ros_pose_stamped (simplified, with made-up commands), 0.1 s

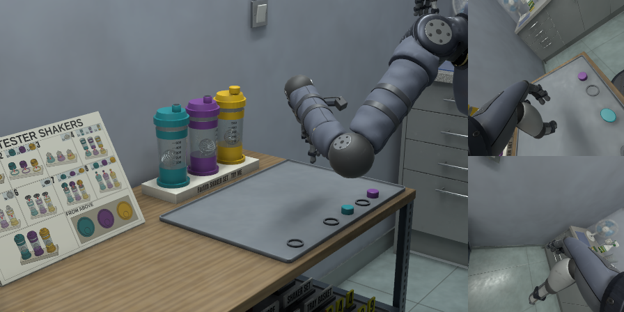R 589 -30 449, 0 0 -100, 100 0 0, 96, tips 15 -12 123, 21 106 124, 4 106 125, -13 107 122, -28 104 102. L 311 392 134, 1 1 -100, -77 64 0, 44, tips 15 -17 124, 24 -76 125, 6 -76 125, -10 -40 66, -21 -39 60. Base. Camera -1439 1008 738, 93 -21 -31, -22 -98 0
right_pose: {position: {x: 0.5885, y: -0.0302, z: 0.4490}, orientation: {x: -0.707, y: -0.707, z: 0.001, w: 0.000}}
right_gripper: {position: 0.0960}
right_thumb: {thumb_x: 0.0149, thumb_y: -0.0120, thumb_z: 0.1231}
right_index: {index_x: 0.0211, index_y: 0.1056, index_z: 0.1242}
right_middle: {middle_x: 0.0039, middle_y: 0.1063, middle_z: 0.1253}
right_ring: {ring_x: -0.0125, ring_y: 0.1067, ring_z: 0.1216}
right_little: {little_x: -0.0282, little_y: 0.1044, little_z: 0.1022}
left_pose: {position: {x: 0.3114, y: 0.3916, z: 0.1335}, orientation: {x: -0.426, y: 0.905, z: 0.000, w: 0.005}}
left_gripper: {position: 0.0443}
left_thumb: {thumb_x: 0.0149, thumb_y: -0.0170, thumb_z: 0.1242}
left_index: {index_x: 0.0239, index_y: -0.0764, index_z: 0.1253}
left_middle: {middle_x: 0.0064, middle_y: -0.0762, middle_z: 0.1248}
left_ring: {ring_x: -0.0099, ring_y: -0.0401, ring_z: 0.0660}
left_little: {little_x: -0.0214, little_y: -0.0390, little_z: 0.0596}
base: {forward: 0.0000, left: 0.0000, turn_left: 0.000}

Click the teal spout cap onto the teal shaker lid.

right_pose: {position: {x: 0.5884, y: -0.0304, z: 0.4491}, orientation: {x: -0.707, y: -0.707, z: 0.000, w: 0.000}}
left_pose: {position: {x: 0.2676, y: 0.3670, z: 0.1041}, orientation: {x: -0.351, y: 0.937, z: 0.001, w: 0.000}}
left_thumb: {thumb_x: 0.0148, thumb_y: -0.0167, thumb_z: 0.1242}
left_index: {index_x: 0.0237, index_y: -0.0767, index_z: 0.1253}
left_ring: {ring_x: -0.0101, ring_y: -0.0400, ring_z: 0.0654}
left_little: {little_x: -0.0210, little_y: -0.0389, little_z: 0.0591}
